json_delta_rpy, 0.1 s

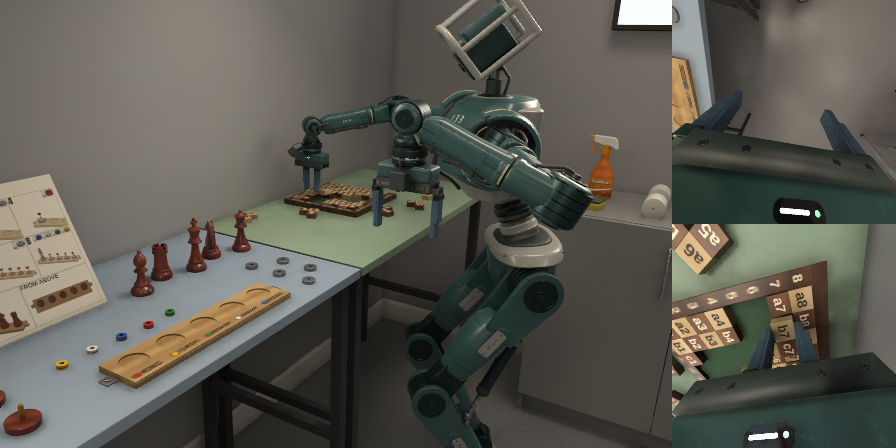R 518 -434 855, 0 0 -100, 87 -50 0, 28. L 266 439 1013, 0 1 -100, -86 50 0, 110. Base. Camera 357 1549 1373, 4 -95 -31, -100 -4 2

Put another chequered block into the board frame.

{"right": {"position": {"x": -0.1, "y": 0.1, "z": -0.7}, "grip": 0.16}}
